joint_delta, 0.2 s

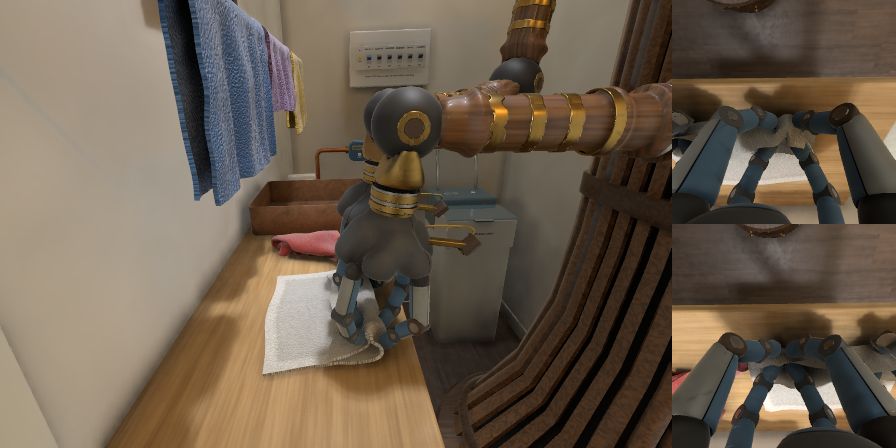R joints -37 6 -5 84 -5 -84 -3, 500 87 884, 14 0 -99, 70 71 10, 17, tips 0 -19 177, 17 0 176, -1 17 176, -17 1 176. L joints 8 -10 -8 101 -1 -83 -45, 501 232 885, 14 0 -99, -70 71 -10, 35, tips 0 28 177, 26 0 177, 0 -27 177, -26 0 177. Torso joints 668. Base. Camera 534 632 1202, 3 -93 -36, -100 -2 -3

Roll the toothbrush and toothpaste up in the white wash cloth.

R500500500500500500500498t500501500i499500499m501499500r501499500 L500500500499500500500502t500501501i501500501m500499501r498500501 B500500500
